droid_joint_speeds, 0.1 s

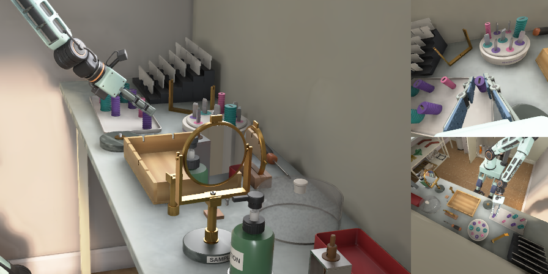R joints -79 44 -48 127 -6 -24 -135, 536 291 70, 75 21 -63, 27 -96 0, 26. Torso joints 301. Base. Camera 190 -1550 678, 26 90 -35, 96 -26 3

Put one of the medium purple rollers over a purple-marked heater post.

[0.18, -0.40, -0.03, -0.11, -0.40, 0.25, -0.08, 0.87, 0.000, 0.000, 0.000, 0.00]
